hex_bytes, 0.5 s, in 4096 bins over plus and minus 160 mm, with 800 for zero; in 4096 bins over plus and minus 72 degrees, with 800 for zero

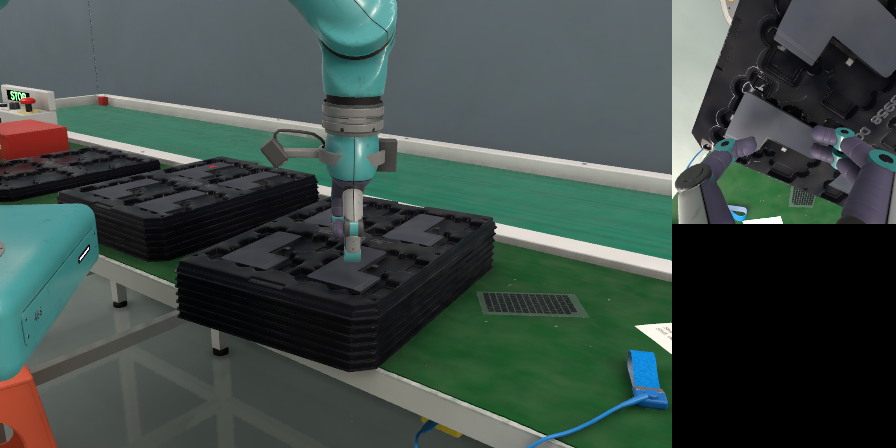R 13 243 669, -2 100 1, -4 -1 100, 49, tips 0 -32 109, 10 31 109, -10 31 109. Camera 325, 0 31 95, 100 0 0

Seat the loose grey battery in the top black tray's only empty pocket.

7F97F09048087DBAAD8AD800800800800800800800800800
